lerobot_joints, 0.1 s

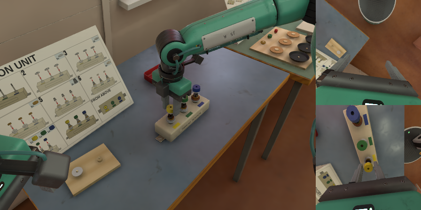R joints -4 108 -4 117 -77 74 147, 435 -498 103, 0 1 -100, -84 54 1, 33. L joints 115 12 -88 86 -66 98 -104, 537 -40 307, 0 0 -100, 0 100 0, 110. Torso joints 576. Base. Camera 326 34 636, 20 -70 -69, -97 -24 -3
{"right_j1.pos": -4.0, "right_j2.pos": 108.2, "right_j3.pos": -4.3, "right_j4.pos": 116.6, "right_j5.pos": -76.5, "right_j6.pos": 74.4, "right_j7.pos": 147.2, "right_grip.pos": 30, "left_j1.pos": 115.2, "left_j2.pos": 11.8, "left_j3.pos": -88.3, "left_j4.pos": 85.8, "left_j5.pos": -65.8, "left_j6.pos": 98.3, "left_j7.pos": -103.9, "left_grip.pos": 100, "t1.pos": 576.1, "forward.pos": 0.0, "left.pos": 0.0, "turn_left.pos": 0.0}

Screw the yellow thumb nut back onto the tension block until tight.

{"right_j1.pos": -4.3, "right_j2.pos": 106.1, "right_j3.pos": -2.5, "right_j4.pos": 116.4, "right_j5.pos": -77.8, "right_j6.pos": 76.9, "right_j7.pos": 120.4, "right_grip.pos": 30, "left_j1.pos": 115.2, "left_j2.pos": 11.8, "left_j3.pos": -88.3, "left_j4.pos": 85.8, "left_j5.pos": -65.8, "left_j6.pos": 98.3, "left_j7.pos": -103.9, "left_grip.pos": 100, "t1.pos": 576.2, "forward.pos": -0.1, "left.pos": 0.2, "turn_left.pos": 0.0}
